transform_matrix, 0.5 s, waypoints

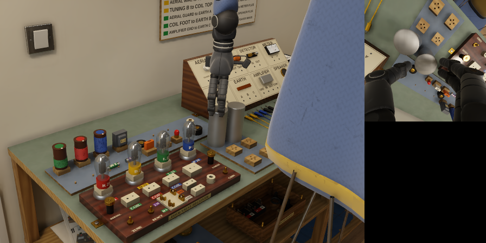R 610 -236 149, -1 0 -100, -57 82 0, 65, tips 0 -45 177, 15 43 178, -15 43 178. Base. Camera -166 665 670, 65 -62 -44, -68 -73 4
matrix: -0.819 -0.573 -0.010 0.610 -0.573 0.819 -0.002 -0.236 0.009 0.004 -1.000 0.149; gripper: 0.065; thumb: 0.000 -0.045 0.177; index: 0.015 0.043 0.178; middle: -0.015 0.043 0.178
base: 0.000 0.000 0.000

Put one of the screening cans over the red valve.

matrix: -0.820 -0.573 -0.007 0.610 -0.573 0.820 -0.001 -0.237 0.006 0.003 -1.000 0.129; middle: -0.015 0.044 0.178
